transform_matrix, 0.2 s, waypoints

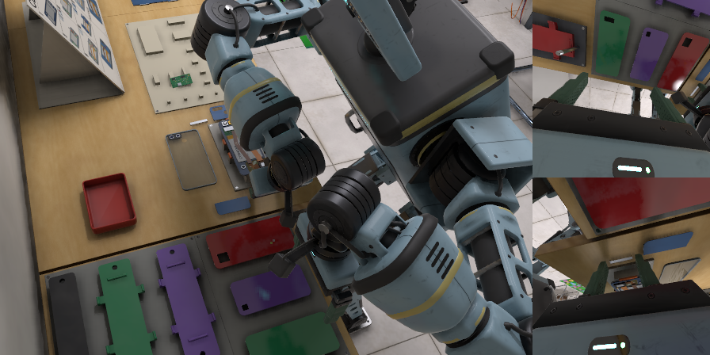R 353 52 22, 1 -43 -90, 100 0 1, 48. L 392 327 152, 0 0 -100, 0 -100 0, 110. Base. Camera 654 612 867, -29 -55 -79, -93 35 9
right matrix: 0.003 1.000 0.012 0.353 0.902 0.002 -0.432 0.052 -0.432 0.012 -0.902 0.022; gripper: 0.048
left matrix: 1.000 0.000 -0.001 0.392 0.000 -1.000 -0.001 0.327 -0.001 0.001 -1.000 0.152; gripper: 0.110
base: 0.000 0.000 0.000

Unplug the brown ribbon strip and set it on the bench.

right matrix: -0.010 1.000 0.014 0.353 0.915 0.015 -0.403 0.050 -0.404 0.009 -0.915 0.033
left matrix: 1.000 0.000 -0.001 0.391 0.000 -1.000 -0.001 0.327 -0.001 0.001 -1.000 0.152
